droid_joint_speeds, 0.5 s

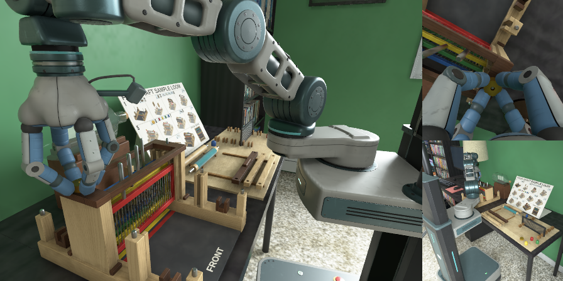R joints -22 -32 53 37 67 91 -77, 543 405 201, -1 1 -100, 43 90 0, 19, tips 0 -19 157, 19 0 157, 0 19 157, -19 0 157. Torso joints 503. Base. Camera 268 679 388, 23 -92 -33, -97 -25 2

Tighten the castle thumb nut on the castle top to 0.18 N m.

[-0.39, 0.51, 0.02, -0.02, 0.29, 0.01, 1.53, 0.97, 0.000, 0.000, 0.000, 0.000, 0.000, 0.000, 0.000, 0.000, 0.000, 0.000, 0.000, 0.000, 0.000, 0.000, 0.000, 0.000]
